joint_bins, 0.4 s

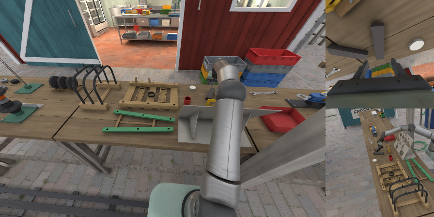R joints 10 52 -2 52 -6 50 15, 800 -180 934, 42 -20 -89, 41 91 -2, 66. Torso joints 426. Base. Camera 14 156 1439, 70 6 -72, 8 -100 0

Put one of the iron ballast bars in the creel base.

127 136 125 137 128 105 136 152 128 128 128 128
